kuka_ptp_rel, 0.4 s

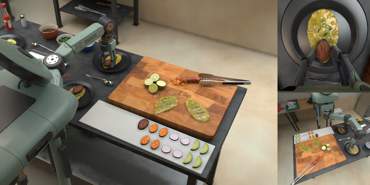R joints -41 103 84 59 82 102 -19, 856 119 30, 0 0 -100, 0 -100 0, 51. Torso joints 533. Base. Camera -512 -810 1228, 67 36 -66, 48 -88 1

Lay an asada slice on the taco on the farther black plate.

PTP_REL {A1 1.20, A2 3.19, A3 -1.24, A4 -2.85, A5 -1.50, A6 3.07, A7 0.87}
